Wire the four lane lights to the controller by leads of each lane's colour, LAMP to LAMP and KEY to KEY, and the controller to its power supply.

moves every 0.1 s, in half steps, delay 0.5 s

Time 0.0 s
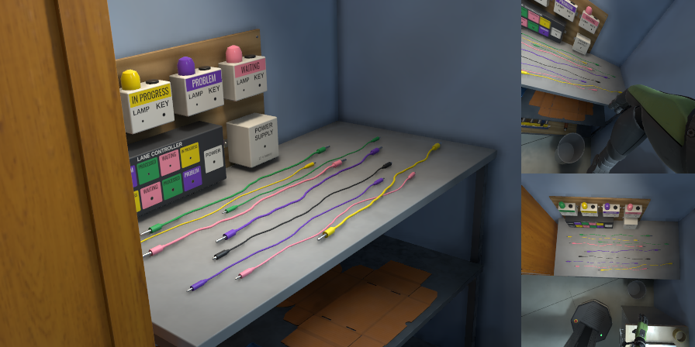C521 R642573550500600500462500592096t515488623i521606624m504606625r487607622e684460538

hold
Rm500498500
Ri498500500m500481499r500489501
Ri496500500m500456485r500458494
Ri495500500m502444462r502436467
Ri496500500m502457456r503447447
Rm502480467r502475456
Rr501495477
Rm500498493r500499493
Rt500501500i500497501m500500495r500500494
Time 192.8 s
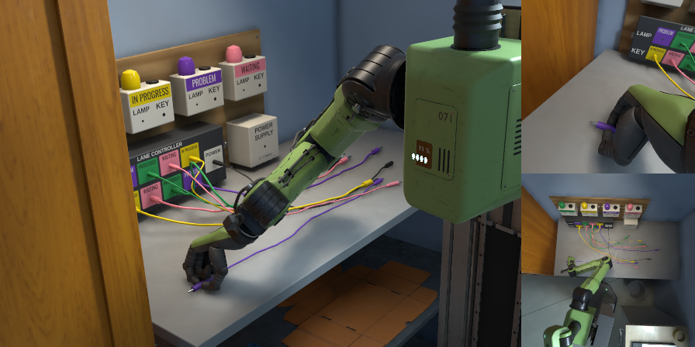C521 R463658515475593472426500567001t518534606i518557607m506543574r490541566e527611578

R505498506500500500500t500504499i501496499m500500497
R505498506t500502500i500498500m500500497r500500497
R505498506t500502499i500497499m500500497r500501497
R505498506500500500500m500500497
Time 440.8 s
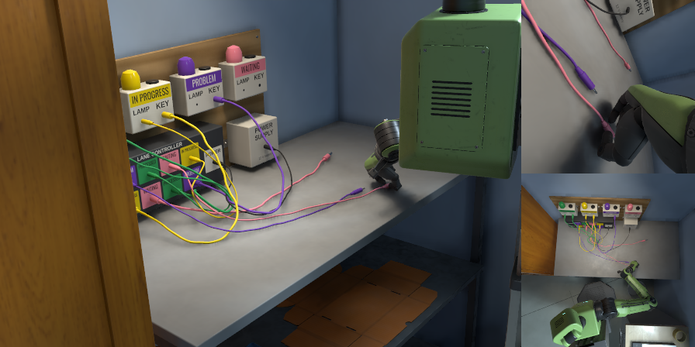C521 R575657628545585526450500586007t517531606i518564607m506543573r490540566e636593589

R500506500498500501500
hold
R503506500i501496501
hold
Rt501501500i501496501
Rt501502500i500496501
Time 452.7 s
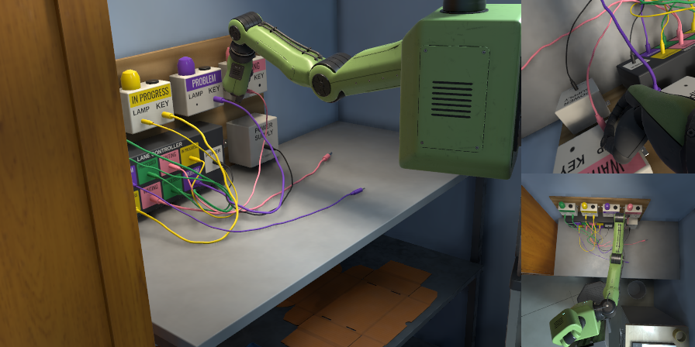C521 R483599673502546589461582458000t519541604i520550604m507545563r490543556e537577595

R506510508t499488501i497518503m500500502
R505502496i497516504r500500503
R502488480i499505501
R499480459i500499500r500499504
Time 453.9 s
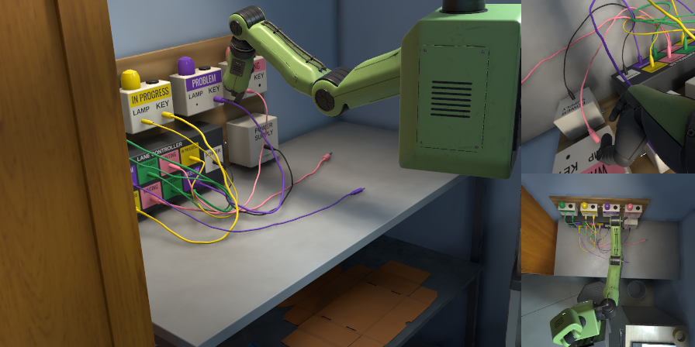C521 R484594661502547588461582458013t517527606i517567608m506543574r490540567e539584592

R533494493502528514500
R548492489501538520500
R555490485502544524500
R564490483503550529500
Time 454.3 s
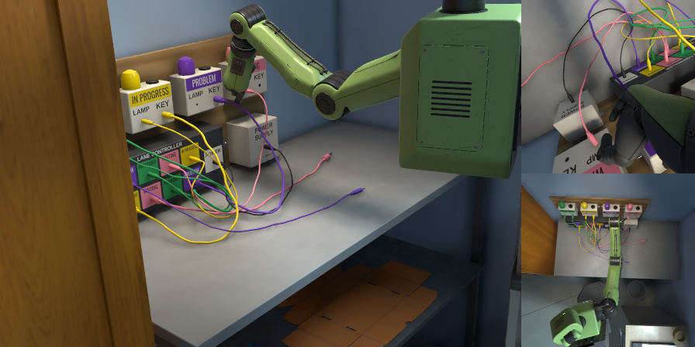C521 R485594660502547588461582458013t517527606i517567608m506543574r490540566e539586592

R570490481506554532500
R574488480508554535500
R579488478510554536500
R581488479511552535500
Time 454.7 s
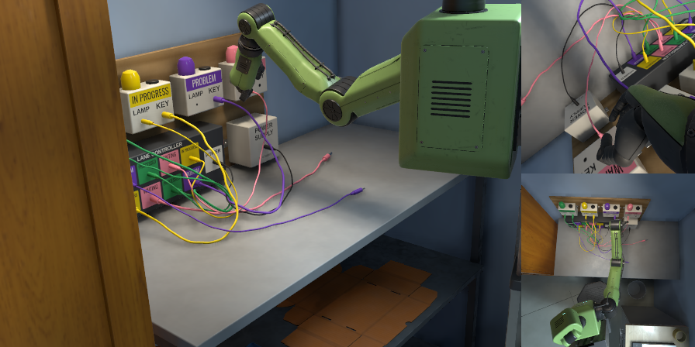C521 R493592658515547587444577468013t517527606i517567608m506543574r490540566e542590592

R581488479512550537500
R580488477517548538500
R580488477519544539500
R577490477520538536500
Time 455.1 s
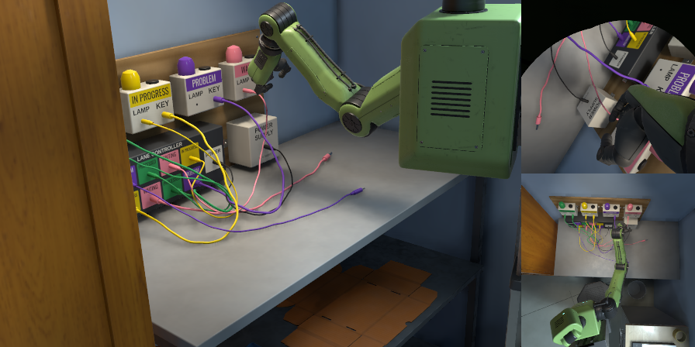C521 R506590654533549581423563494013t517527606i517567608m506543574r490540566e553597595

R572496476518534534500
R559520474514530532500
R548548470509524529500
R537582464499518527500
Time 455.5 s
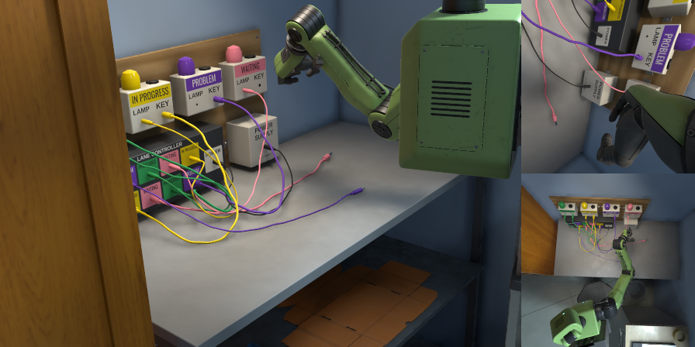C521 R525588648548553570412535533013t517527606i517567608m506543574r490540566e570602598

R531608459492514528500
R526624457486514527500
R525626455482512528500
R525624455478514526500
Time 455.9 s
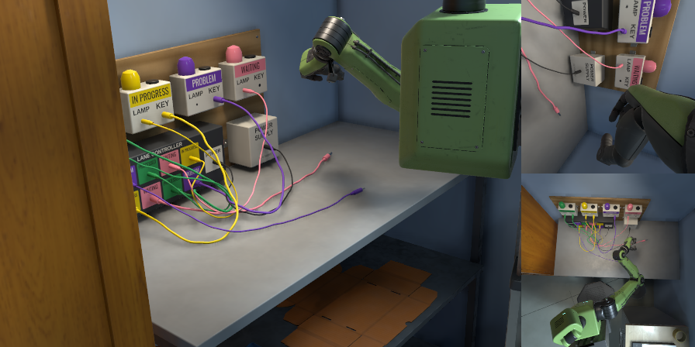C521 R539590642550557565418508556013t517527606i517567608m506543574r490540566e591600602

R524618457477514525500
R522608461477514522500
R517594465478514521500
R515576472483512517500
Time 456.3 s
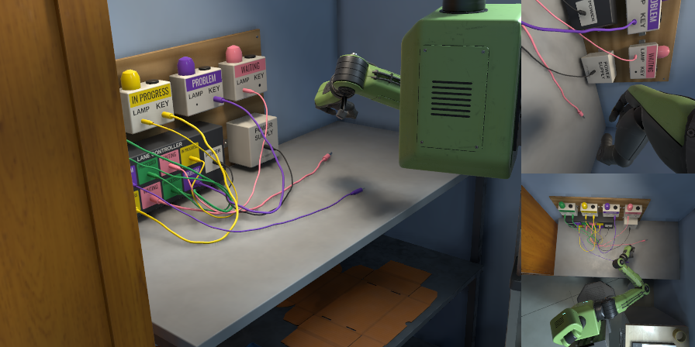C521 R546613634544570556424496564013t517527606i517567608m506543574r490540566e611601598

R512558477486510512500
R507534486492506506500
hold
R499500498
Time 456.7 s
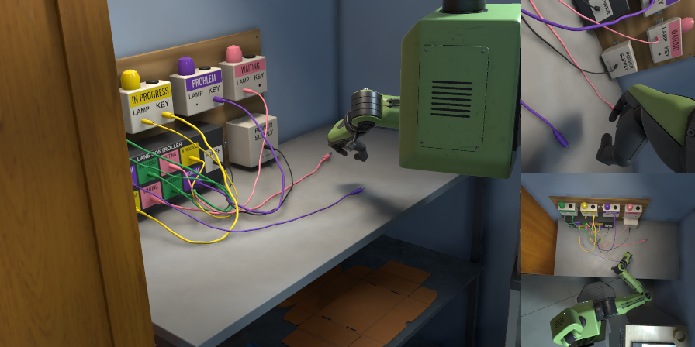C521 R551637625536584540431495572013t517527606i517567608m506543574r490540566e624603590

hold
hold
hold
hold
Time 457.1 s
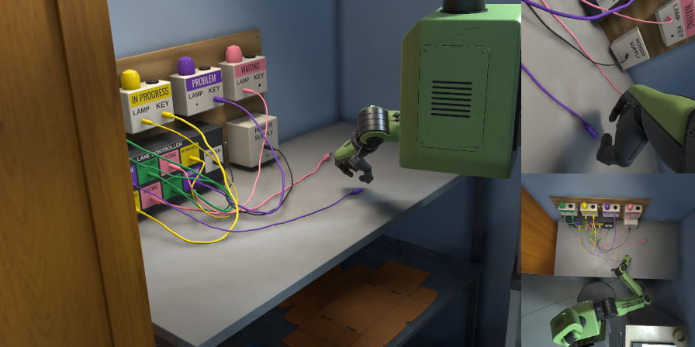C521 R553648621531590531436496577013t517527606i517567608m506543574r490540566e629605585

R499498498
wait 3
R498520501496498498500t500501500i500498499
R498538501493498495500t501506498i501494497m500500498r500500498
R498542501493498498500t500502499i500498499m500501500r500500499
R498534501494498502500t501507498i501494498m500500498r500500498
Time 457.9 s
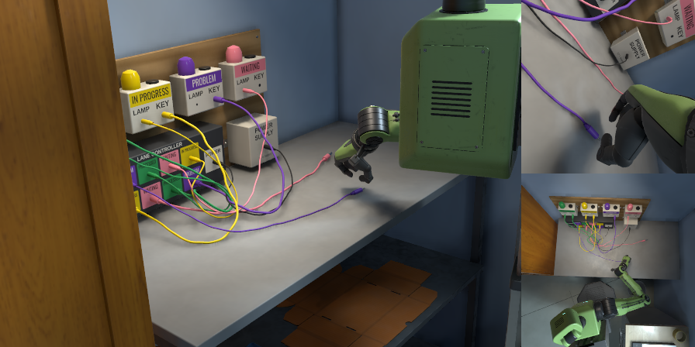C521 R553648620531590531436496577013t517527606i517567608m506543574r490540566e628605585

R500526500t500500501i500500501m500500501r500500501
R502518499497500503500t500498502i500502502m500500501
Rt500496502
R499504498500500503500r500500501
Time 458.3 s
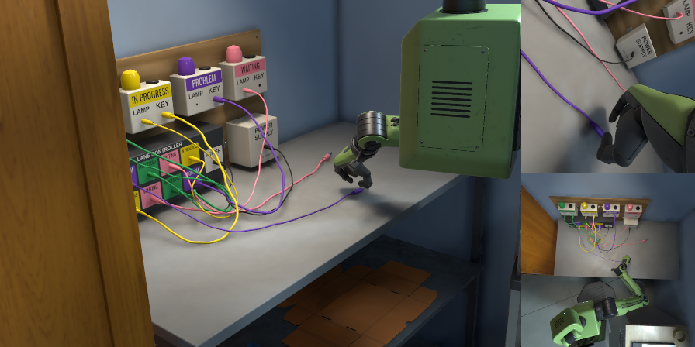C521 R553652620532590529435499576010t517528606i518565607m506543574r490540566e628608583

hold
Ri499501501
Rt500504500i500497501
R501504502t500505500i500496501
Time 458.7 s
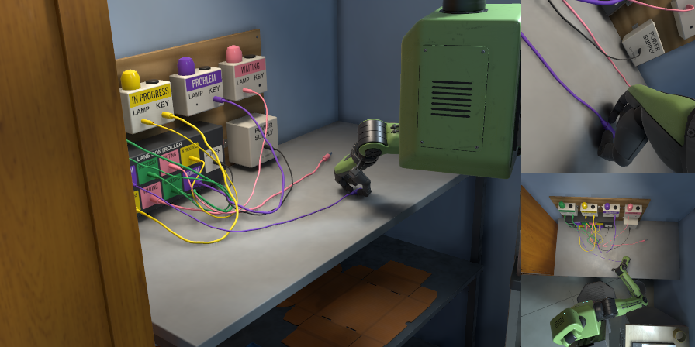C521 R553658621531591526435501576006t518532606i518563607m506543573r490540565e628610580

R501506502499500498500i500496500
R503508500i500495500
hold
Rt500501500i500496501
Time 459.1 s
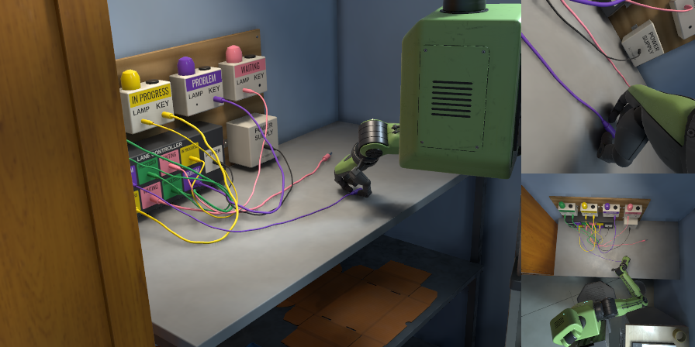C521 R553658620530592526435500576009t517529606i518564607m506544574r490540566e628609580

Rt500502500i500496501
Rt501502500
Rt501499500i500500501
Rt501502498i500498499m500500499r500500498
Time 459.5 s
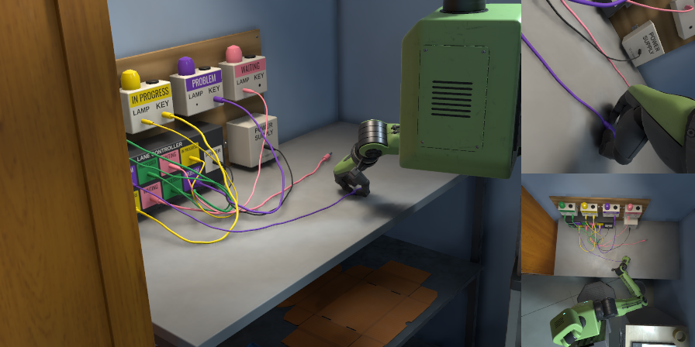C521 R552658620530592526435500576002t517534606i518560607m506544574r490540566e628610580

R504504502t501505497i501495497m500500497r500500497
R504494502502500499500t501506497i501494498
R504480502503500497500m500500497r500500497
R501458502506502498500t501505498m500500497r500500497
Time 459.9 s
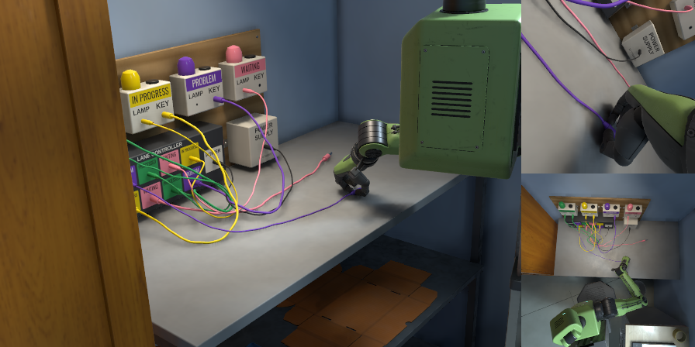C521 R552658620529592526435500576000t517535606i518558607m506544574r490540566e628610580

R496444495509502498500t501503499i501497499m500500497
R485440482505496496500t500502499m500500497r500500497
R469440466502490493500i500498499m500500497
R453444448495482491500t500503499i500497499m500500497r500501498
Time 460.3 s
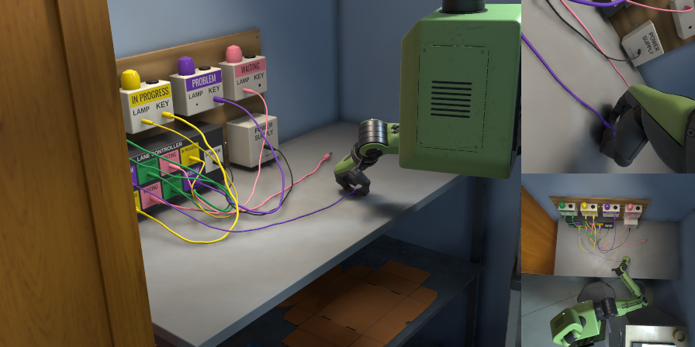C521 R553657620530592527435499576000t517536605i519558607m506544571r490540563e628609580

R445450434491474489500m500501498
R440454428489470491500
R442456431489466493500
R446458438491466495500
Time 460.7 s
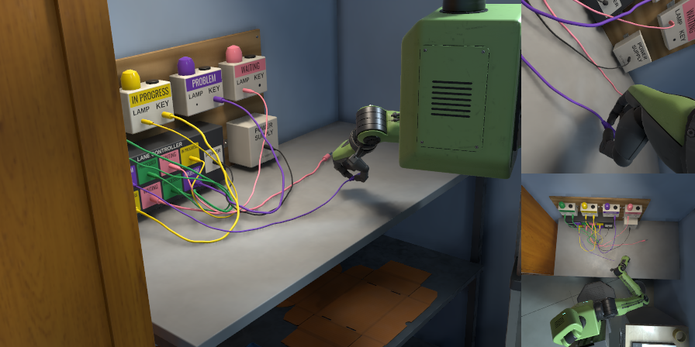C521 R551646618532590531434498575000t517535606i519557607m506544568r490540560e627607584

R451462445493468495500
R461470454495472497500
R470478465496478498500
R483488480497488500500
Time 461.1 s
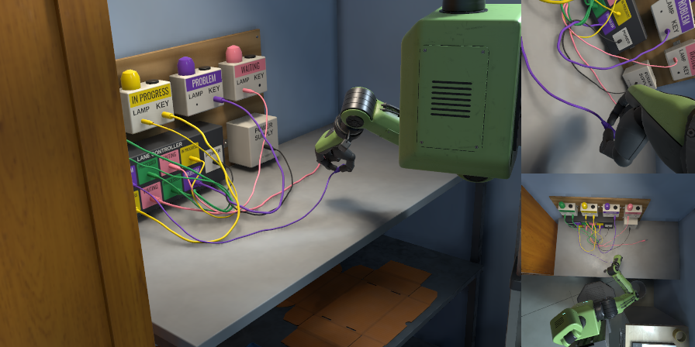C521 R539635604531590531421506561001t517535606i519557608m506545565r490541558e612621576

R494496492
hold
hold
hold
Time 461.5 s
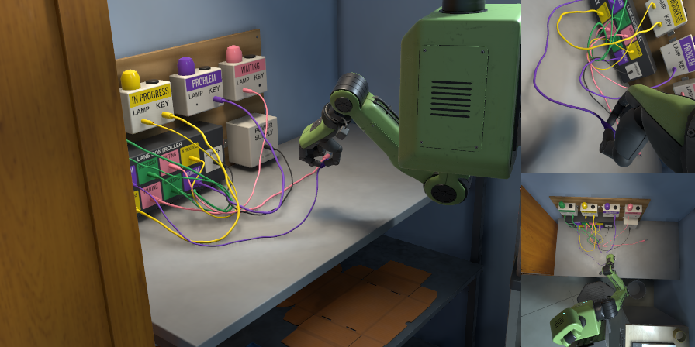C521 R530628594527590534410511541001t517535606i519557608m506545565r490541558e594629567

hold
hold
hold
R500496500
R500484500e504482499
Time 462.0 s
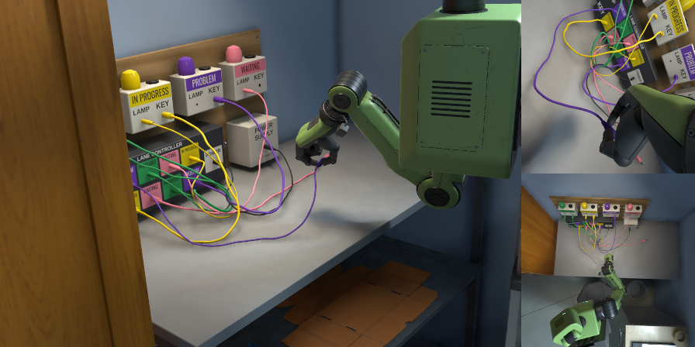C521 R528627592525591534408511538001t517535606i519557608m506545565r490541558e590630564

R500466500t500503499i501496498r500501499e506464498
R500452500e503454500
R502446499e494454505
R500448500e493456504
R500454500e497456503
R500458500e503458500
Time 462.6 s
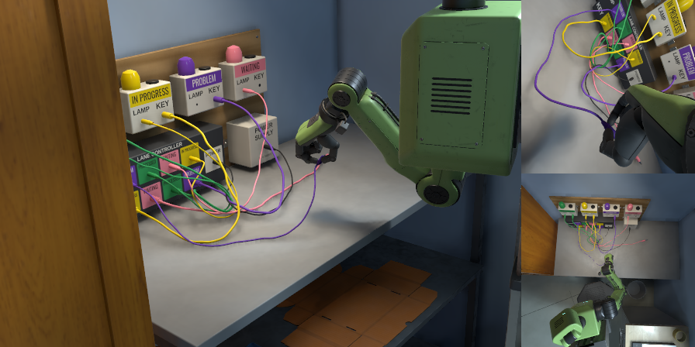C521 R528624592525591534408511538001t517535606i519557608m506545565r490541558e590629564

R500468500e512458495
hold
hold
hold
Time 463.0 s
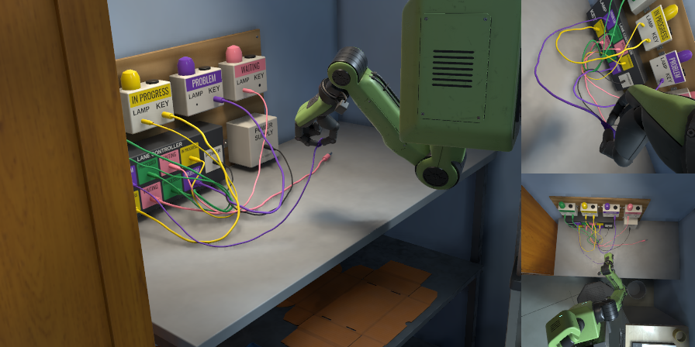C521 R528615592526590534408511538001t517535606i519557607m506545565r490542558e589619565

hold
R500498500
R497498503502498499500
R479498515504490492500
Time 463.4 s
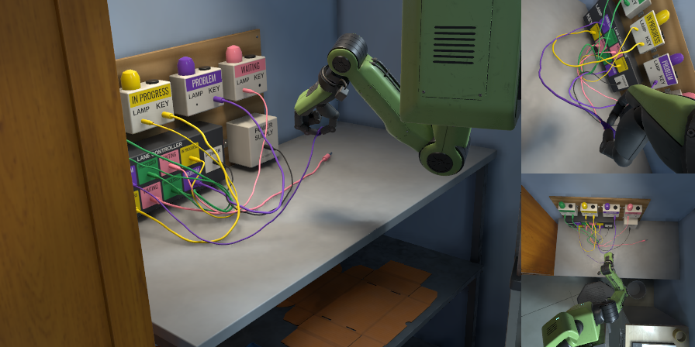C521 R528608592525591534408511538001t517535606i519557607m506545565r490542558e591611564

R456498529504480483500
R435494541505470478500
R423492549508464475500
R413492555508456472500i501495497m500500499
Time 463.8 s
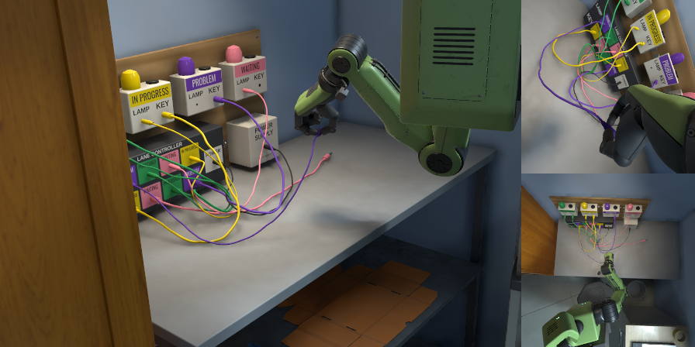C521 R528608592526590534408511538001t517535606i519557607m506545565r490542558e591611564

R407492560507450471500t501505499i501494497m500500498r500501499
R404490563508448469500t501506498i501494496
R402490564510444471500i501493496
R401492562508442472500t500507496i501492495r500500499
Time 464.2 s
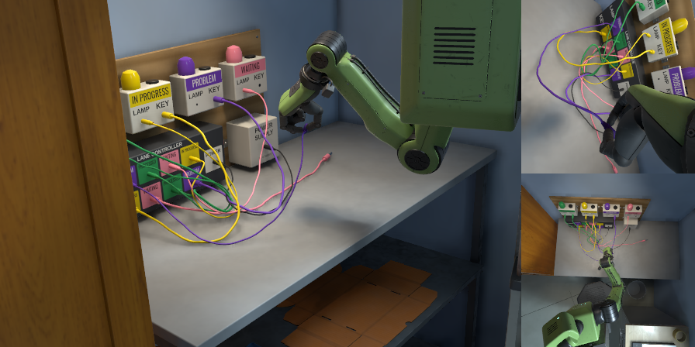C521 R518607599530586542405522523001t517535606i519557607m506545565r490542558e580610566

R404492560508442472500
R410492557508444475500m500500499
R416492552509446479500
R428492545509452482500
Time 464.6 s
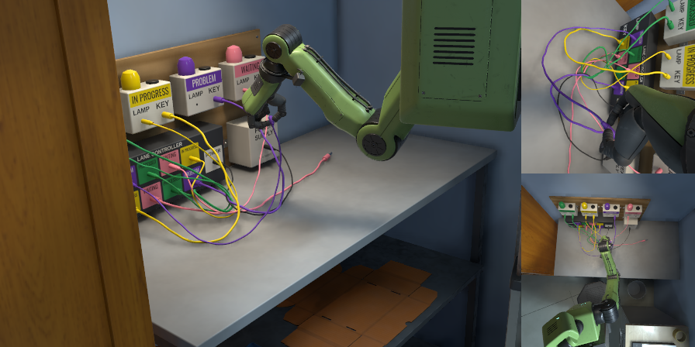C521 R502606611531578555409540495000t517535607i519557607m506545564r490543557e559603570

R439494536506458485500
R452496527504468489500
R466496518504476492500
R482498510502486496500
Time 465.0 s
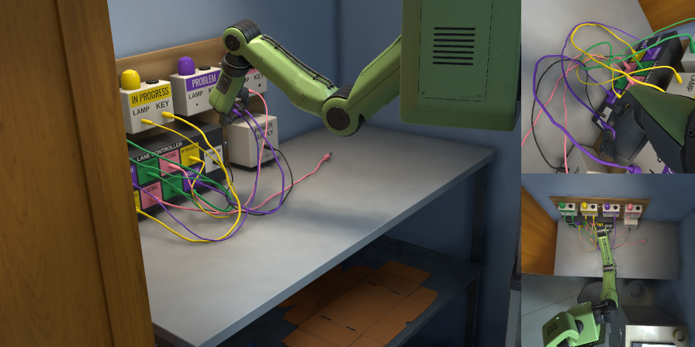C521 R481604625520569570428558463001t517535606i519556607m506545563r490543556e542590574

Rt500505498i501494497
Rt500503499i501496498
R500498500501500502500m500500501r500500501
Rm500500502
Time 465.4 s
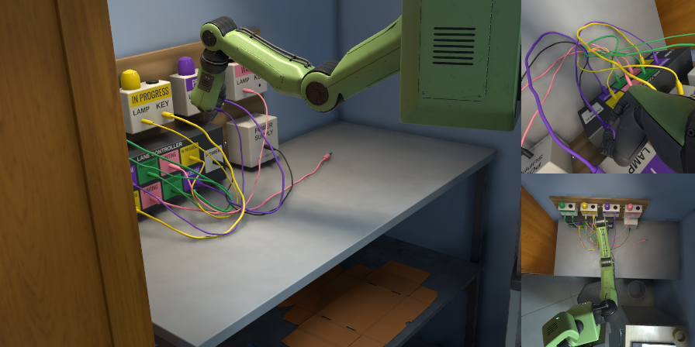C521 R467602633506564576449568447001t517535606i519556607m506545562r490543556e532577577

R500500500
hold
hold
hold
